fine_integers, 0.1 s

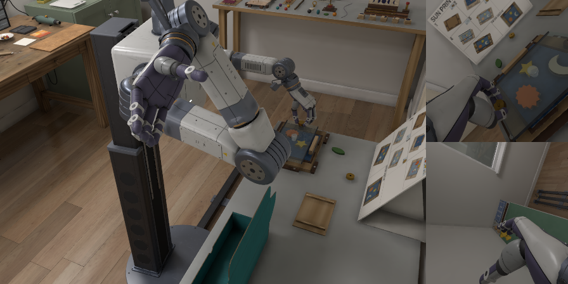R 301 -533 644, 66 -75 5, -62 -58 -53, 96, tips 15 -12 123, 21 106 124, 4 106 125, -13 107 122, -28 104 102. L 417 386 51, 0 1 -100, -95 32 0, 18, tips 21 -31 124, 23 -64 125, 6 -63 124, -10 -43 56, -22 -42 51. Base. Camera 524 -985 940, -27 76 -59, 95 31 -3
30119,-53323,64432,15501,-13144,21134,9600,1495,-1203,12307,2111,10564,12424,395,10632,12533,-1255,10668,12163,-2812,10436,10223,41696,38597,5114,-18346,25434,63,1761,2149,-3112,12369,2276,-6433,12518,609,-6315,12433,-1002,-4313,5571,-2183,-4158,5059,0,0,0

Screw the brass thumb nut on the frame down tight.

30096,-53342,64431,15502,-13149,21134,9600,1492,-1200,12307,2112,10562,12425,393,10631,12533,-1256,10666,12164,-2813,10435,10223,41686,38592,5115,-18947,25003,67,299,1224,-5118,11666,2210,-5477,12241,617,-5517,12084,-994,-4271,5571,-2130,-4118,5118,-6,-21,2
